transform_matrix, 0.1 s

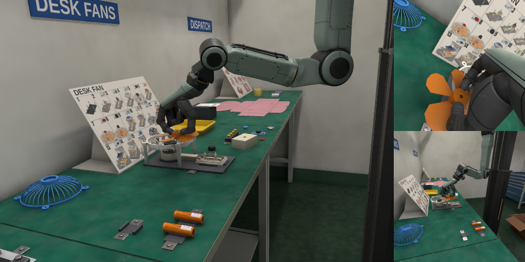R 487 170 914, -1 1 -100, 99 -15 -1, 12, tips 22 34 128, 23 78 130, 8 53 78, -13 50 70. Base. Camera 88 969 1156, 38 -89 -25, -93 -37 -6
matrix: 0.151 0.988 -0.014 0.487 0.988 -0.151 0.005 0.170 0.003 -0.015 -1.000 0.914; gripper: 0.012; thumb: 0.022 0.034 0.128; index: 0.023 0.078 0.130; middle: 0.008 0.053 0.078; ring: -0.013 0.050 0.070
base: 0.000 0.000 0.000

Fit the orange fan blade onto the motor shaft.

matrix: 0.082 0.997 -0.002 0.523 0.997 -0.082 0.006 0.131 0.006 -0.003 -1.000 0.926; gripper: 0.008; thumb: 0.022 0.036 0.127; index: 0.023 0.075 0.129
